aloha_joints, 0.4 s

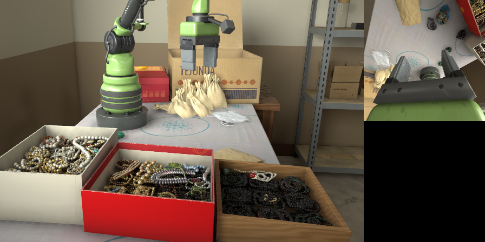R joints 43 34 77 -23 80 -26, 269 -248 250, 1 -2 -100, -64 -77 0, 71. Camera 286 -1134 383, -6 95 -31, 100 7 1
[0.744, 0.592, 1.342, -0.402, 1.402, -0.453, 0.76]

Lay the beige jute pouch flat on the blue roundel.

[0.698, 0.770, 1.241, -0.358, 1.284, 0.176, 0.65]
